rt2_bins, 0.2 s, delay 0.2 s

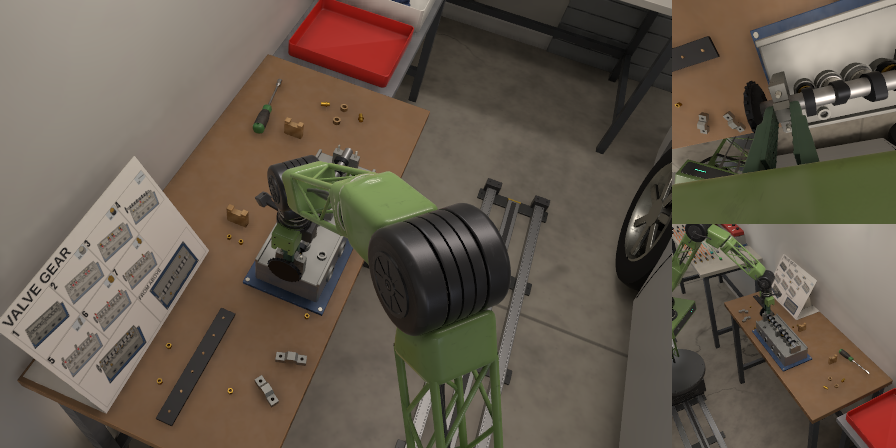R 808 9 139, 0 0 -100, 70 -72 0, 17. Base. Camera 194 300 1205, 50 -31 -81, -40 -91 11

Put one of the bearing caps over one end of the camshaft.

0 128 128 129 128 128 128 177 128 128 128
